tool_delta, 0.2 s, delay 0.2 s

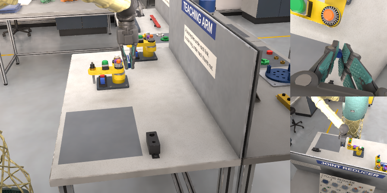R -76 476 1195, 1 100 0, 99 -1 14, 11. Base. Camera 652, -1 47 88, 100 2 0

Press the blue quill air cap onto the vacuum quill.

R544413468501500500489
